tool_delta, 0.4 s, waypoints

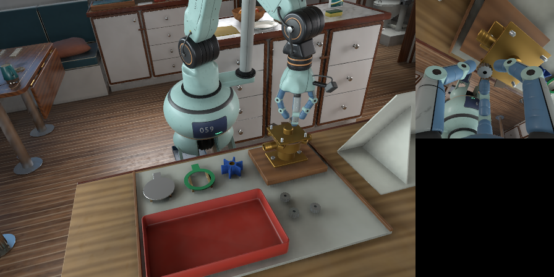R 208 450 736, 0 100 1, -96 1 -30, 32, tips 0 -24 146, 21 12 146, -21 12 147. Base. Camera 593, -5 56 82, 100 8 0

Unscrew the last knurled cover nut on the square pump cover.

R500500506500500575500t500500500i500500500m501500500
